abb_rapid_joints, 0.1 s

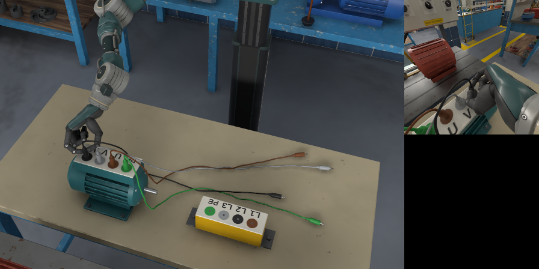R joints 48 47 -52 82 18 -57 113, 721 -313 185, 57 30 -76, 48 -88 2, 3, tips 18 33 106, 19 58 108, 6 45 63, -10 43 56, -22 42 51. Torso joints 843. Base. Camera 1405 207 1163, -64 -18 -75, -27 96 0
MoveAbsJ [48.0,46.9,-51.5,81.9,18.4,-57.2,113.4], vmax, fine, tool0;
g_MoveTo 3.3;
Set_thumb [17.9,33.4,106.4];
Set_index [18.8,58.1,108.1];
Set_middle [6.4,45.4,62.9];
Set_ring [-9.8,43.0,55.8];
Set_little [-22.0,41.8,50.6];
Set_torso [843.0];
Set_base [0.0,0.0,0.0];

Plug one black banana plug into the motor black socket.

MoveAbsJ [47.9,46.9,-51.5,81.9,18.3,-57.1,113.5], vmax, fine, tool0;
g_MoveTo 5.7;
Set_thumb [18.0,31.4,106.4];
Set_index [18.8,60.0,108.1];
Set_middle [6.4,45.5,62.9];
Set_ring [-10.1,42.5,56.5];
Set_little [-21.7,41.8,50.5];
